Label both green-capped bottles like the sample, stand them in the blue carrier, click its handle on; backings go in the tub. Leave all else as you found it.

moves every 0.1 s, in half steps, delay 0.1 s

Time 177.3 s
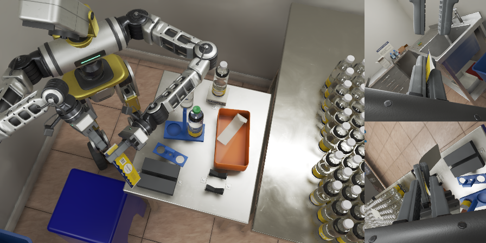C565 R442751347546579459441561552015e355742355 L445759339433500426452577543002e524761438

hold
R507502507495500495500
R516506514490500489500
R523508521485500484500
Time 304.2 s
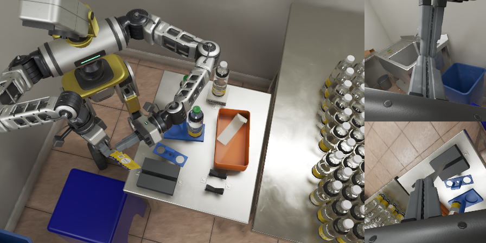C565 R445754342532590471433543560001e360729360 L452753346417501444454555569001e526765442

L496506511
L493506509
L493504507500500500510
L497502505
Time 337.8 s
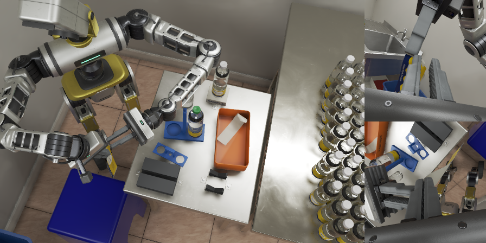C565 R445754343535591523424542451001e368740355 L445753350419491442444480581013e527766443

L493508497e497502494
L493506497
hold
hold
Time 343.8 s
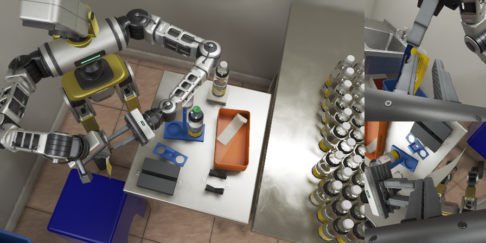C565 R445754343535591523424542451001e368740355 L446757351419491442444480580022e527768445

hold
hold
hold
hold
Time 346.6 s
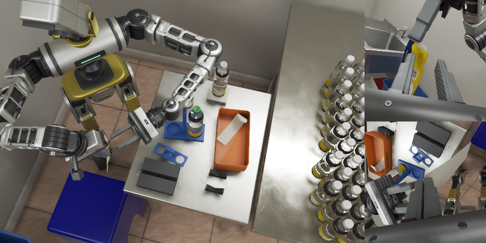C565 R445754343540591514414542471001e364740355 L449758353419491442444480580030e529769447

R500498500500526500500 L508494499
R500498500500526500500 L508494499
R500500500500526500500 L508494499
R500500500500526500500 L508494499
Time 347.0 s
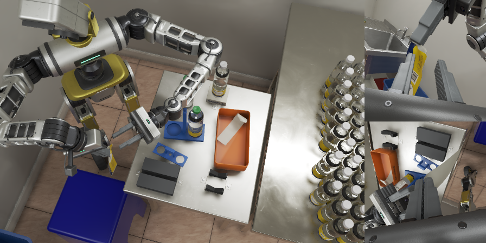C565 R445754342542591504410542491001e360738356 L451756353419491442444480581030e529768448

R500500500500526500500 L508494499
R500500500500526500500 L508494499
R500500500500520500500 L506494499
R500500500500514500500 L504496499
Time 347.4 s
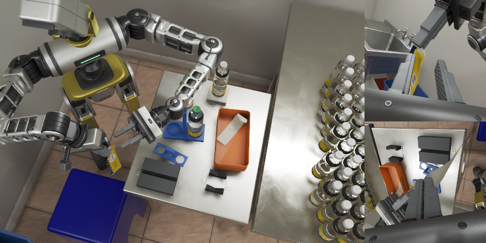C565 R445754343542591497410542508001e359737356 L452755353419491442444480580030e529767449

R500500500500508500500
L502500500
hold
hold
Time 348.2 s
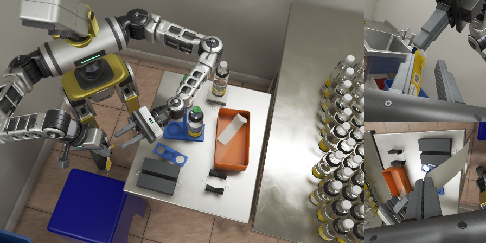C565 R445754343542591495410542511001e358737356 L453754352419491442444480580030e529767449

hold
hold
hold
hold
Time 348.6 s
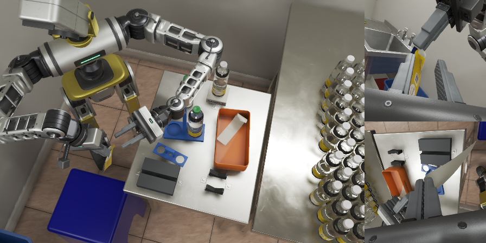C565 R445754343542591495410542511001e358737356 L453755352419491442444480580030e529767449

hold
hold
hold
hold
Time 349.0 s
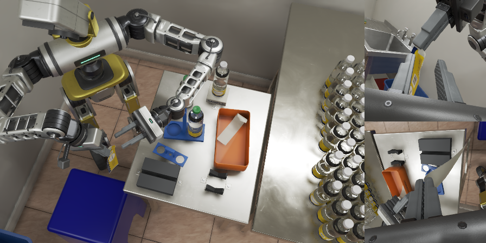C565 R445754343542591495410542511001e358737356 L453755352419491442444480580030e529767449

hold
hold
hold
hold
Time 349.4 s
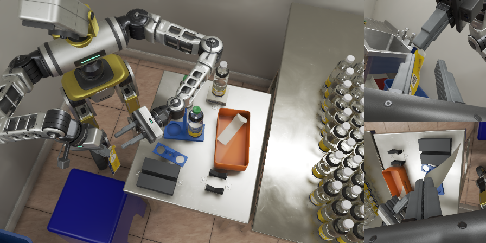C565 R445754343542591495410542511001e358737356 L453755352419491442444480580030e529767449

hold
hold
hold
hold
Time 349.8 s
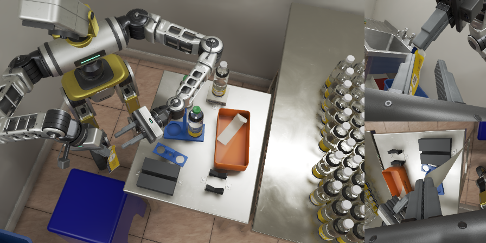C565 R445754343542591495410542511001e358737356 L453754352419491442444480580030e529767449

hold
hold
hold
hold
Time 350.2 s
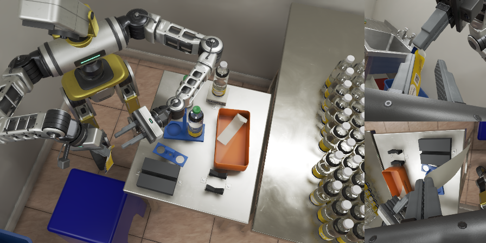C565 R445754343542591495410542511001e358737356 L453754352419491442444480580030e529767449

hold
hold
hold
hold
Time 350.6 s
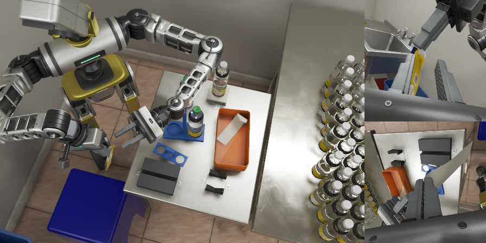C565 R445754343542591495410542511001e358737356 L453754352419491442444480580030e529767449

hold
L500500500500500500484
L496498499497498496500
L493496495495496491500
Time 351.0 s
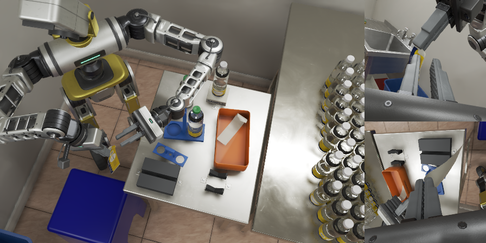C565 R445754343542591495410542511001e358737356 L452754352419492441443481580014e529767449

L489494492494494487500
L486492490494492485500
L487494492494494489500
L491500493497496492500
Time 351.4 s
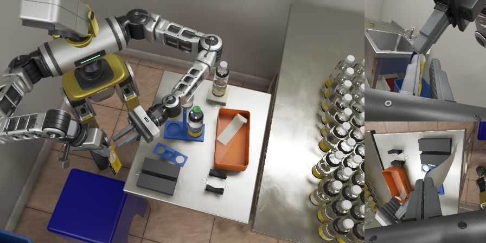C565 R445754343542591495410542511001e358737356 L450753351421496438439489578014e529763447

L493506495
L493508495
L493506497
L495504497
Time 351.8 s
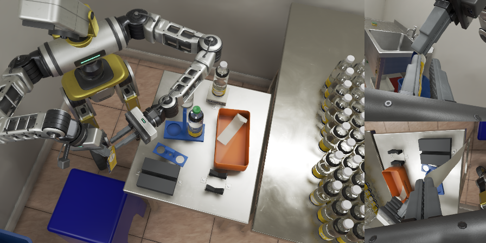C565 R445754343542591495410542511001e358737356 L448754349422498437438491578014e528762446

hold
hold
hold
hold
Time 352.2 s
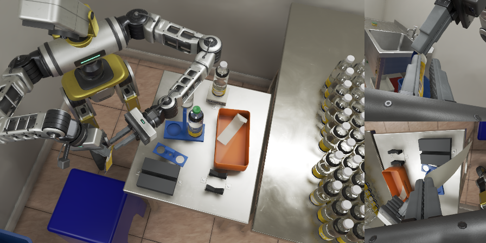C565 R445754343542591495410542511001e358737356 L448754349422498437438491578014e528762445

hold
hold
hold
L500500500500500498486
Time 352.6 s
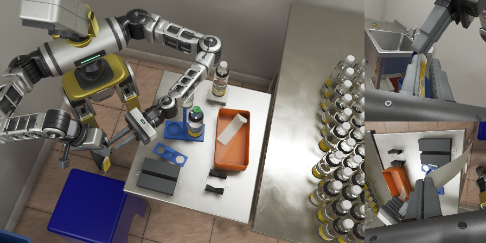C565 R445754343542591495410542511001e358737356 L448754349422498437438491578014e528762445

hold
hold
hold
hold
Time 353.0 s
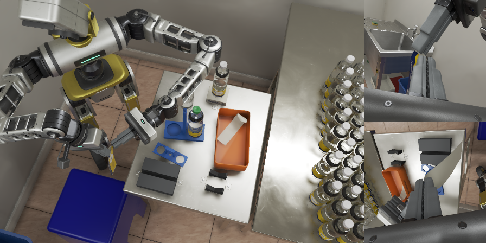C565 R445754343542591495410542511001e358737356 L448755349422498437438492578001e528761446

hold
hold
hold
hold
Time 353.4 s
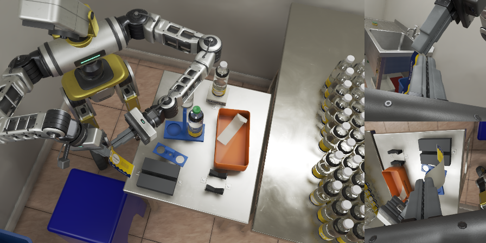C565 R445754343542591495410542511001e358737356 L448754349422498437438492578001e528761446

hold
hold
hold
hold
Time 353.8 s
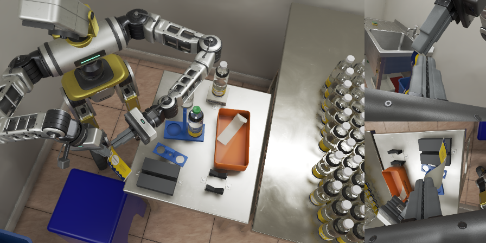C565 R445754343542591495410542511001e358737356 L448754349422498437438492578001e528761446

hold
hold
hold
hold
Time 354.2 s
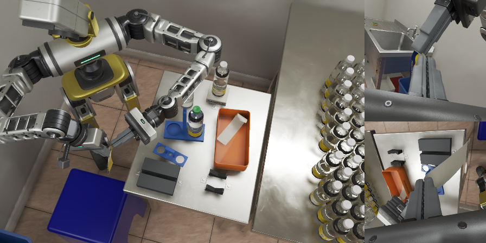C565 R445754343542591495410542511001e358737356 L448754349422498437438492578001e528761446

hold
hold
hold
hold
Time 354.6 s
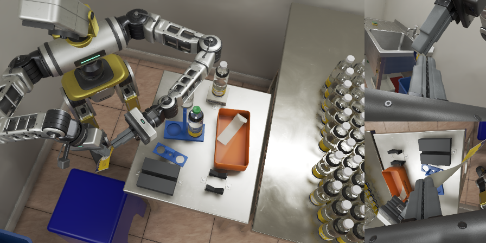C565 R445754343542591495410542511001e358737356 L448754349422498437438492578001e528761446

hold
hold
hold
hold
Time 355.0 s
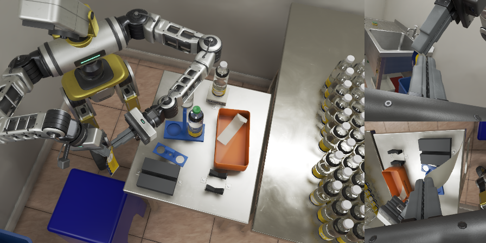C565 R445754343542591495410542511001e358737356 L448754349422498437438492578001e528761446

hold
hold
hold
hold
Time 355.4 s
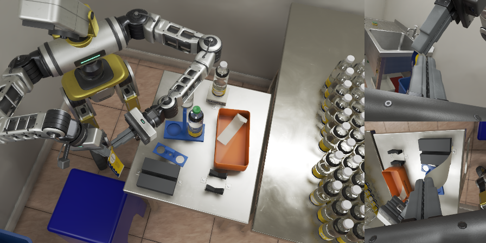C565 R445754343542591495410542511001e358737356 L448754349422498437438492578001e528761446

hold
hold
hold
hold
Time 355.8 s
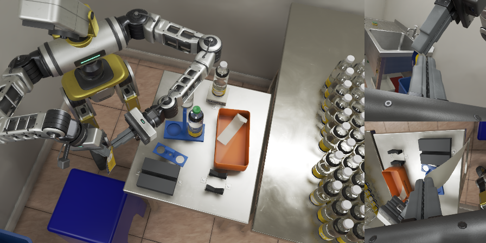C565 R445754343542591495410542511001e358737356 L448754349422498437438492578001e528761446

hold
hold
hold
hold
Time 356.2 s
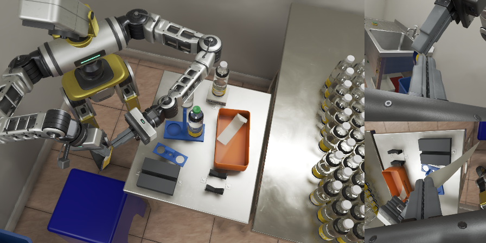C565 R445754343542591495410542511001e358737356 L448754349422498437438492578001e528761446

hold
hold
hold
hold
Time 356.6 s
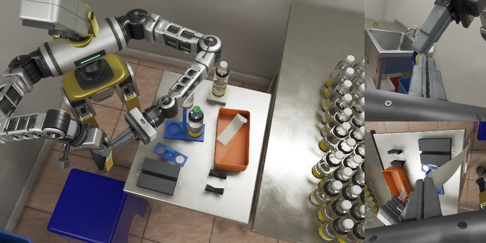C565 R445754343542591495410542511001e358737356 L448754349422498437438492578001e528761446

hold
hold
hold
hold
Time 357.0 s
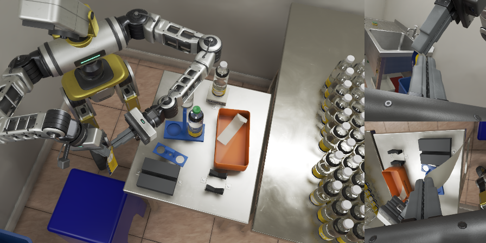C565 R445754343542591495410542511001e358737356 L448754349422498437438492578001e528761446

hold
hold
R500500500500502500500 L500500500
R500500500498506498500 L502500498500498500500
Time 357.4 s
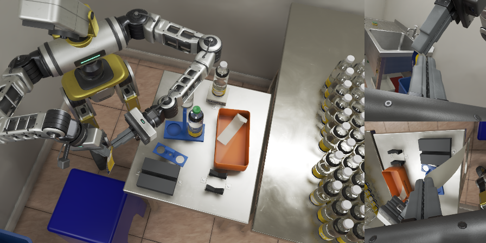C565 R445754343542591495410542511001e358737356 L448755349422498437438492578001e528761446

R500500500497512496500 L505500495498496500500
R500500500497518494500 L507500495498496498500
R500502500497522492500e483494505 L509500493497494496500
R500502500497524490500 L509498491499494496500
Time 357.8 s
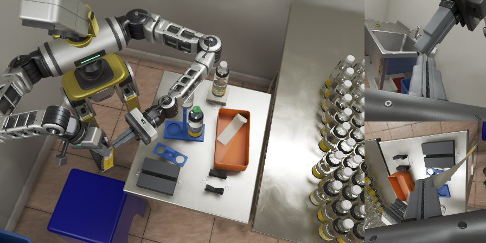C565 R445754342544589487414546521001e356736357 L449755348424498435435494576001e528761446

R500500502497524492500 L509498491500494498500
R500500502497522492500 L509498491498494498500
R502500500497522492500 L511500490498492498500
R500500500497522492500 L511500490497492496500
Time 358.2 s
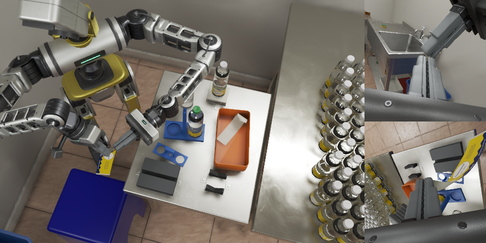C565 R445754343547586478421551532001e353736357 L451754347426499432432495574001e528760446

R498500500497522492500 L511500490497492496500
R496500501497524492500 L513500490498492498500
R496498501497524492500 L515500490498492498500
R496498501497522492500 L517500489497492496500
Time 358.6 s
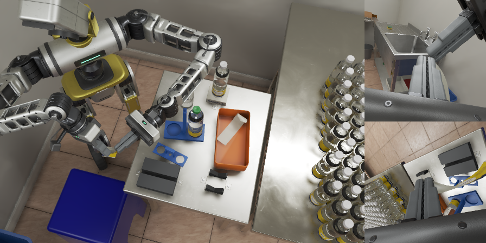C565 R446754342547582467431557544001e352735358 L452754345429499429429498571001e528759446

R494498503497520494500e495488507 L516500487499492496500
R494498503499516496500 L516500487500492498500
R500500500500500500500 L500500500500500500500
R498500500501494504500 L503502504500498500500
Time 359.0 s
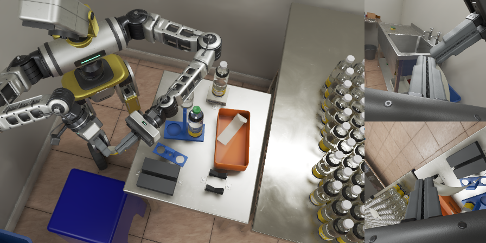C565 R446754342547579460439562550001e352733359 L452754344430500428428500570001e527758446

hold
hold
hold
hold
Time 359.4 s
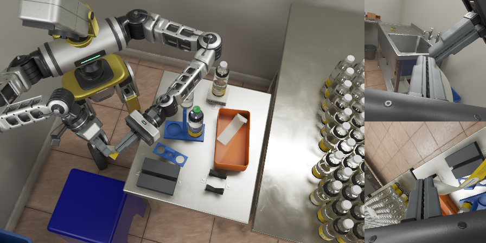C565 R446754342547579461438561550001e352733359 L452754345431500428428500569001e528758446

hold
hold
hold
R494498501 L506502499500496500505
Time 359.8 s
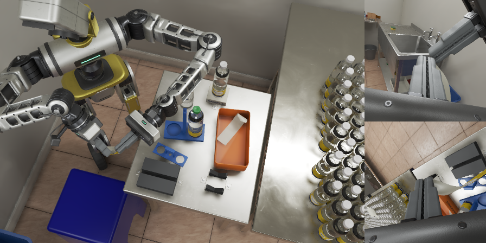C565 R446754342547579461438561550001e352733359 L452754345431500428428500569001e528758446

hold
hold
hold
hold
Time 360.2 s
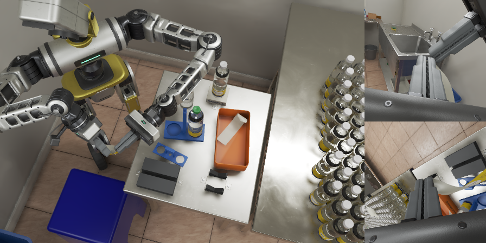C565 R446754342547579461438561550001e351733359 L452754345431500428428500569001e528758446

hold
hold
hold
hold
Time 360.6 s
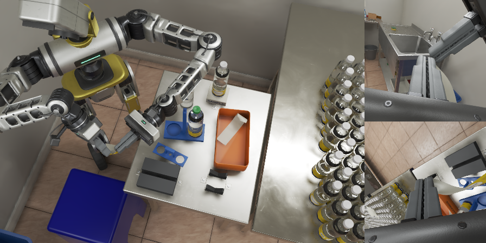C565 R446754342547579461438561550001e351733359 L452754345431500428428500569001e528758446

hold
hold
hold
hold
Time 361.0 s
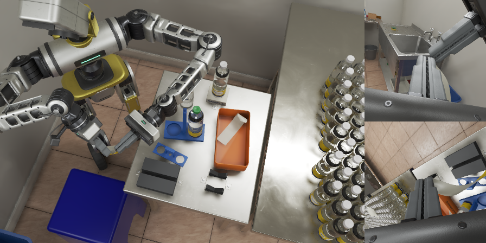C565 R446754342547579461438561550001e351733359 L452754345431500428428500569001e528758446

hold
hold
hold
hold
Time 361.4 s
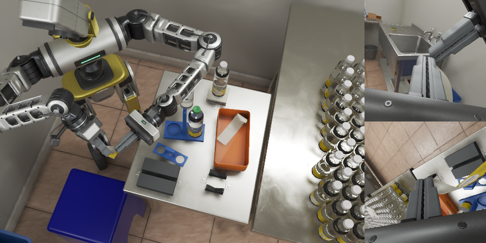C565 R446754342547579461438561550001e351733359 L452754345431500428428500569001e528758446

hold
hold
hold
hold
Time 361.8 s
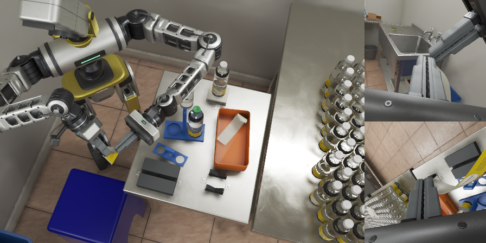C565 R446754342547579461438561550001e351733359 L452754345431500428428500569001e528758446

hold
hold
hold
hold
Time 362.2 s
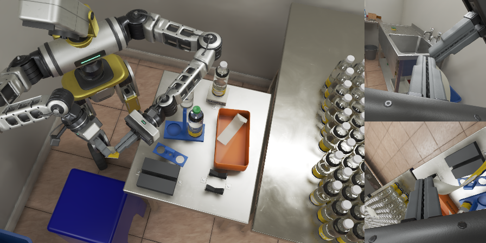C565 R446754342547579461438561550001e351733359 L452754345431500428428500569001e528758446

hold
hold
hold
hold
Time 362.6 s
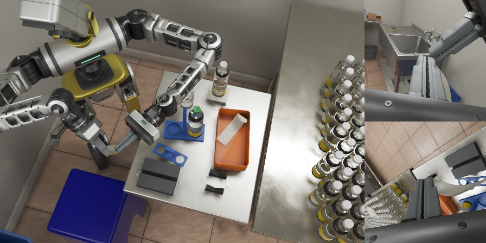C565 R446754342547579461438561550001e351733359 L452754345431500428428500569001e528758446

hold
hold
hold
hold
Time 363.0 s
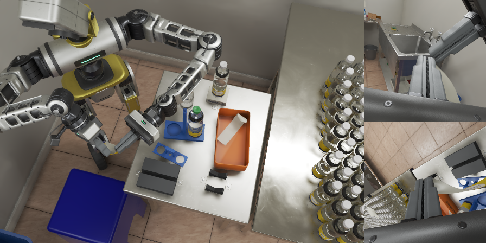C565 R446754342547579461438561550001e351733359 L452754345431500428428500569001e528758446

hold
hold
hold
hold
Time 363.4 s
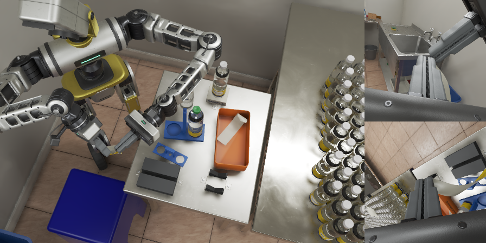C565 R446754342547579461438561550001e351733359 L452754345431500428428500569001e528758446

hold
hold
hold
hold
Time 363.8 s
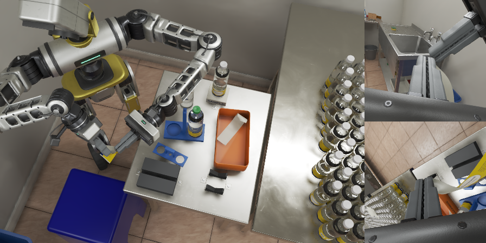C565 R446754342547579461438561550001e351733359 L452754345431500428428500569001e528758446

hold
hold
hold
hold
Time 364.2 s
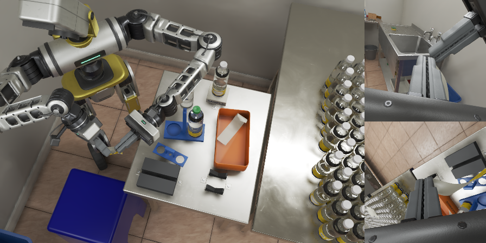C565 R446754342547579461438561550001e351733359 L452754345431500428428500569001e528758446

hold
L508502497500496500506
hold
hold
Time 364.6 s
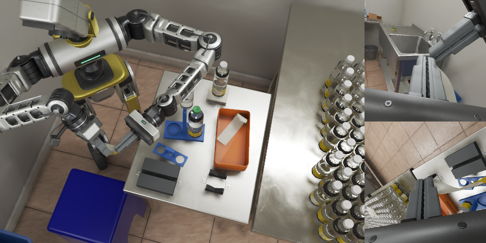C565 R446754342547579461438561550001e351733359 L452754345432499427427500568001e528758446

hold
hold
L506502499502498500508
hold
